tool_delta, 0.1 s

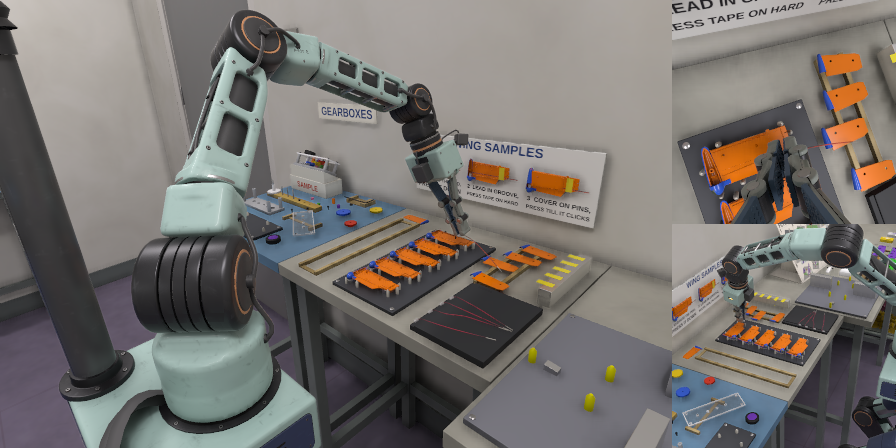R 242 370 844, 36 93 -11, 56 -31 -77, 3. Base. Camera 423, -3 38 92, 100 7 0

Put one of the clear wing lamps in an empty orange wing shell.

R502465497516501501497 B500500500
